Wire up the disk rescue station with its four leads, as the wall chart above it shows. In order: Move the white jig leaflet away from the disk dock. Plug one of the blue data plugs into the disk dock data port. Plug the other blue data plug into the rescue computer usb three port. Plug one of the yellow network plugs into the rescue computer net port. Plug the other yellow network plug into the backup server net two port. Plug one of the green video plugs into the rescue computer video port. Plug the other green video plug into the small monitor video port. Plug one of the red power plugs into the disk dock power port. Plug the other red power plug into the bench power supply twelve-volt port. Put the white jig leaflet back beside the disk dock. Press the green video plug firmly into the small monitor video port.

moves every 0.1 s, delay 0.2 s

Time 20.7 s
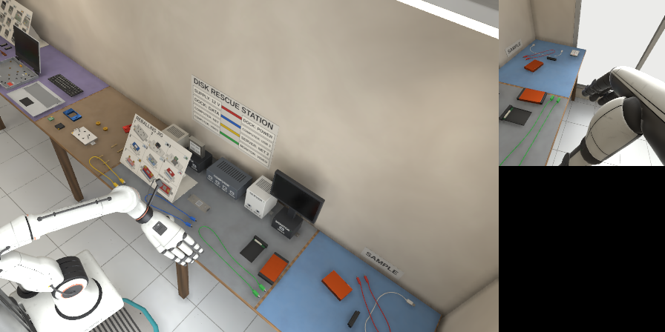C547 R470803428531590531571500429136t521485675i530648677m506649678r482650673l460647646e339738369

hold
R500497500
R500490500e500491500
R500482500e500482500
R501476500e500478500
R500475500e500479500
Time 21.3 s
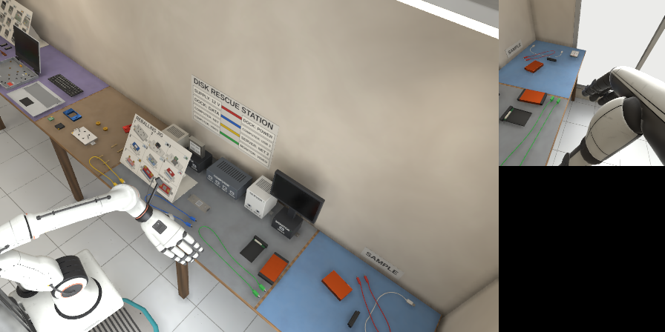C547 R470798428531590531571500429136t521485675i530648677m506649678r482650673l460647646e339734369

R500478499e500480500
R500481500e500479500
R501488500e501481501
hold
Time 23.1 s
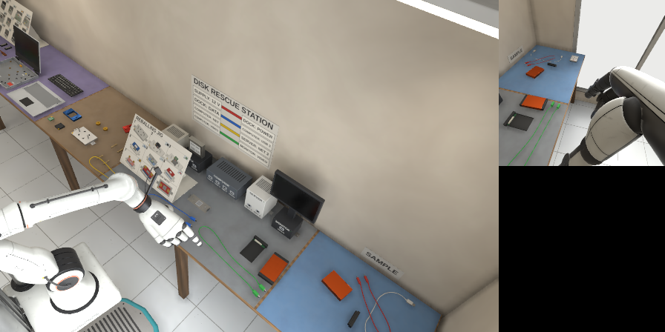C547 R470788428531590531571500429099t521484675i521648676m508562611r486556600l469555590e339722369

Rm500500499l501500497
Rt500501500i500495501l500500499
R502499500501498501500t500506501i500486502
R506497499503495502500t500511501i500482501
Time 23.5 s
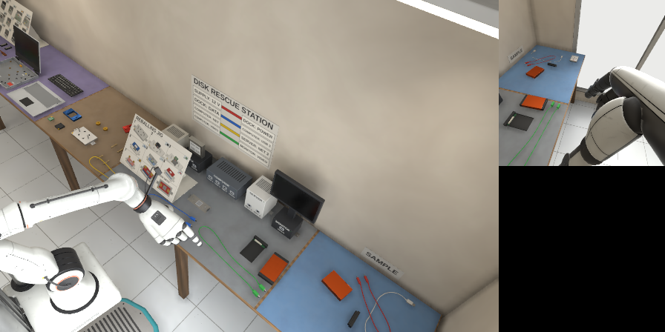C547 R470788428531590531571500429099t521484675i521648676m509562606r486557594l470555585e339722369

R509496499505492502500t500515501i500485501
R511495499506491502500t500513500i500487500
R512494499506490502500t500512500i500487500
R513494499507489502500t500512500i500488500
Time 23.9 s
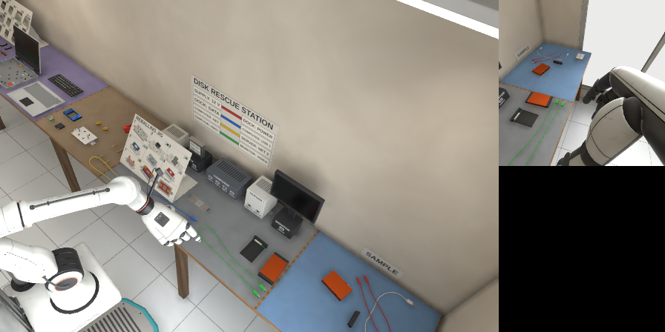C547 R472787429525589538577506436074t522499677i522627678m509562606r486557594l469555585e336722375

R514494499507490502500t500512500i500487490
R511494499506492501500t500511500i501488483
R506496499t500509496i502490481
R502499499501499500500t500510490i501497491
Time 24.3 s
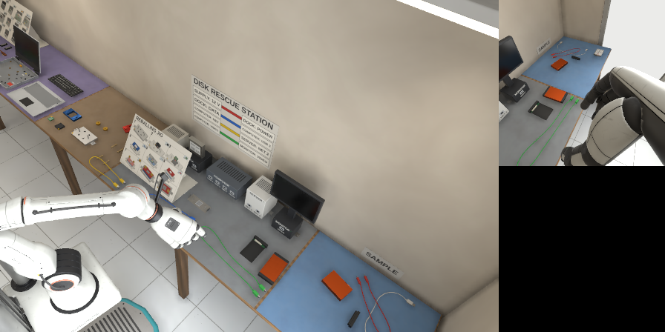C547 R476785429516586548584514448052t522513677i522610675m509562606r486557594l469555585e337721381

R500499500t501510483i501498496
Ri500499499
Rt500504490
Rt500502498i500499499
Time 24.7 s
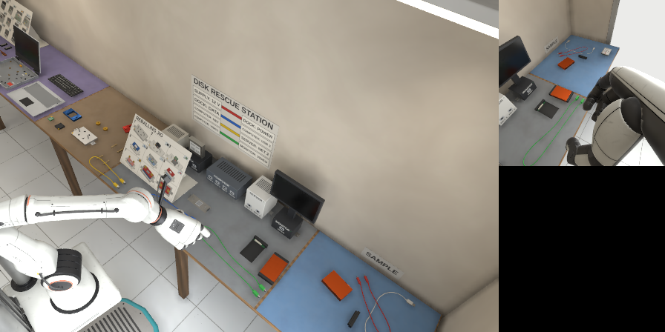C547 R478783429513585551586516452031t523529662i524601657m509562606r486557594l469555585e338720384

R501500501500499500500t500499501i500500499
R504501505500497501500t500502500i500498499
R508502511500495503500t500508498i501493498m500500496r500501497l501501497
R513504520500491506500t500500499i500501500m500500499r500500499l501500499
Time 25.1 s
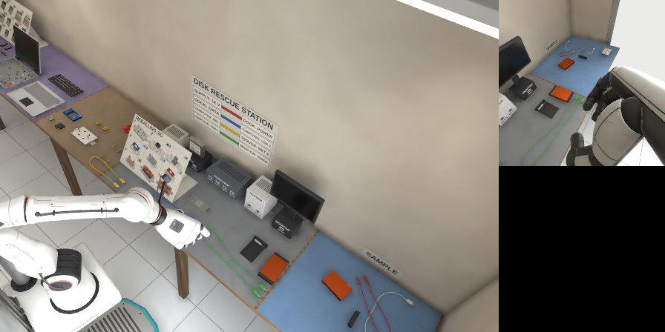C547 R478783430513585551587516453029t523530658i523600656m509562606r486557594l469555585e339719384

R517506525500488507500t501499497m500500501r500500501l501500501
R519508524501487508500i499504502l500500502
R518507517503486508500
R515504502505487508500
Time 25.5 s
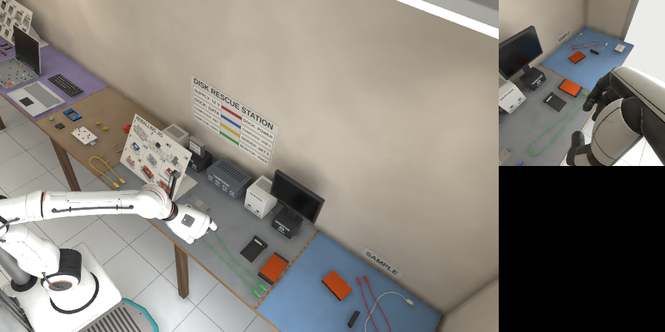C547 R483786439497586551591524466027t523533655i524600656m509562605r486557593l470555584e356715388

R513499489508489507500
R512494481511490504500
R513490479512490501500
R514486479512490498500
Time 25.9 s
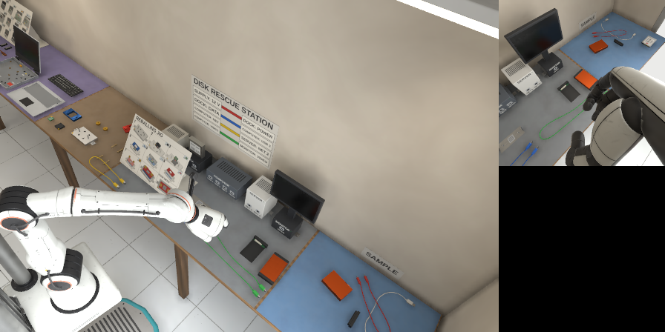C547 R489787439477580556592537486027t524533654i523600657m509562606r486557594l470556585e370713392

R514485482512492496500
R510489487509495497500
R505494492505498498500
R501497496
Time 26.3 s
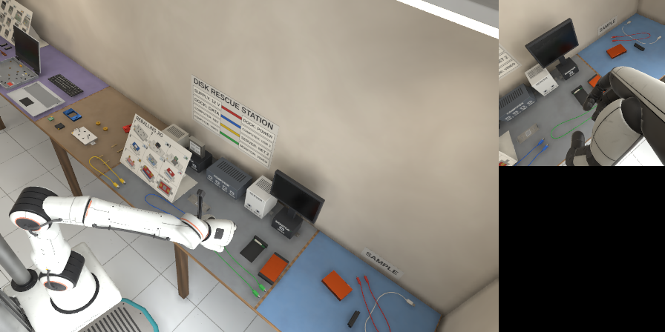C547 R495781432470570565594535505027t524533654i523600657m509562606r486557594l470556585e380714391

hold
R499500500500500500500
hold
hold
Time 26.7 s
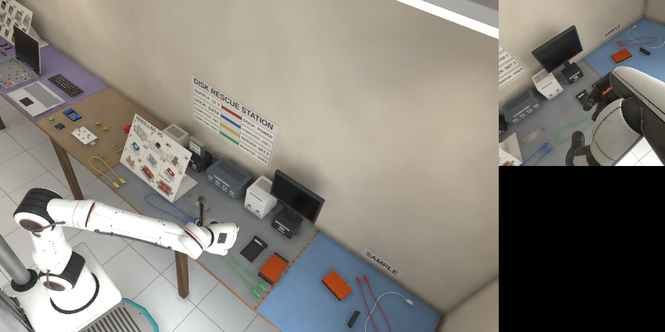C547 R495780430471569567594534507027t524533654i523600657m509562606r486557594l470556585e380714391

R499499500
hold
R498499500
R498499501
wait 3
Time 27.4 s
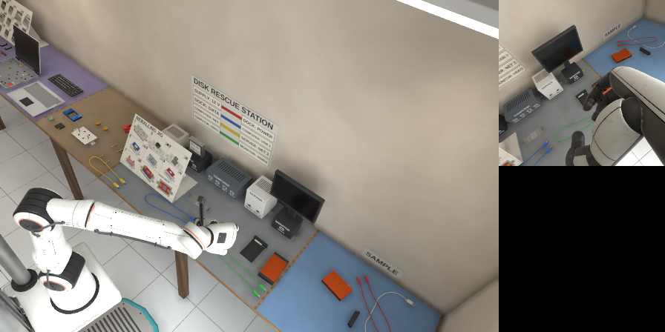C547 R495779431470568567594534507027t524533654i523600657m509562606r486557594l470556585e380714391

B500502500
B500506500
B501512500
B502518500
B502524500
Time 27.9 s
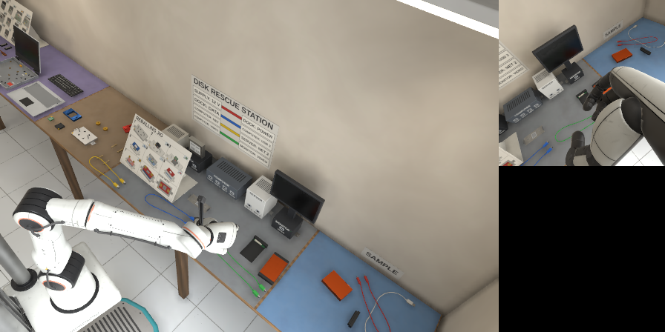C547 R494779432470568567594534507027t524533654i523600657m509562606r486557594l470556585e378714393

B502530500
B503535500
B503540501
B503545501
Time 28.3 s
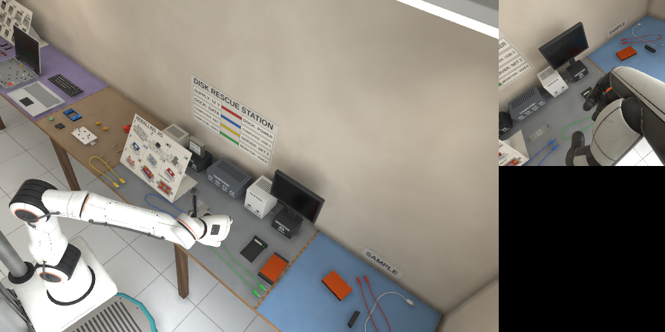C547 R487779441470568567594534507027t524533654i523600657m509562606r486557594l470556585e370714403

B504549500
B504552500
B504557500
B505562500
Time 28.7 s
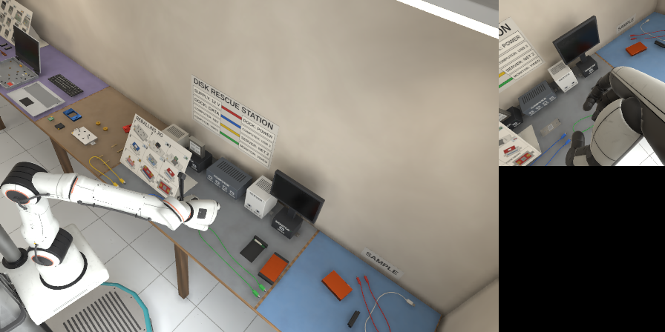C547 R474779457470568567594534507027t524533654i523600657m509562606r486557594l470556585e357714420

R498499501 B505564501
B505566501
B505568500
B505570500
